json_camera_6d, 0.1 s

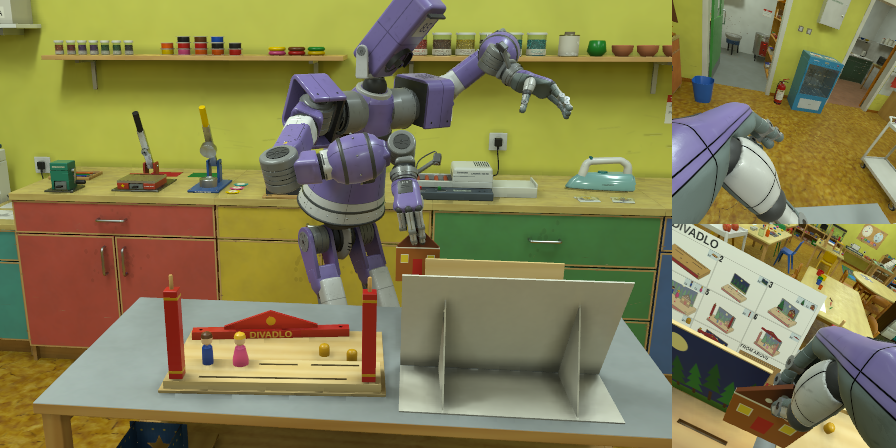R 187 33 1587, 16 96 23, -13 25 -96, 0, tips 15 39 123, 24 53 125, 6 53 125, -10 42 56. L 538 -296 1783, 1 83 -55, -100 1 0, 96, tips 15 12 123, 21 -106 124, 4 -106 125, -13 -107 122. Base. Camera 704, 0 -96 -27
{"right": {"position": [0.187, 0.033, 1.587], "rotation": [0.979, -0.124, -0.163, -0.128, 0.252, -0.959], "gripper": 0.000, "thumb": [0.015, 0.039, 0.123], "index": [0.024, 0.053, 0.125], "middle": [0.006, 0.053, 0.125], "ring": [-0.010, 0.042, 0.056]}, "left": {"position": [0.538, -0.296, 1.783], "rotation": [-0.002, -0.553, -0.833, -1.000, 0.006, -0.002], "gripper": 0.096, "thumb": [0.015, 0.012, 0.123], "index": [0.021, -0.106, 0.124], "middle": [0.004, -0.106, 0.125], "ring": [-0.013, -0.107, 0.122]}, "base": [0.000, 0.000, 0.000]}

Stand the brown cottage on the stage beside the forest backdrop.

{"right": {"position": [0.234, 0.047, 1.589], "rotation": [0.977, -0.119, -0.176, -0.145, 0.228, -0.963], "gripper": 0.000, "thumb": [0.022, 0.081, 0.095], "index": [0.017, 0.029, 0.112], "middle": [0.004, 0.031, 0.111], "ring": [-0.010, 0.042, 0.056]}, "left": {"position": [0.538, -0.296, 1.783], "rotation": [-0.002, -0.554, -0.833, -1.000, 0.005, -0.002], "gripper": 0.096, "thumb": [0.015, 0.012, 0.123], "index": [0.021, -0.106, 0.124], "middle": [0.004, -0.106, 0.125], "ring": [-0.013, -0.107, 0.122]}, "base": [0.000, 0.000, 0.000]}
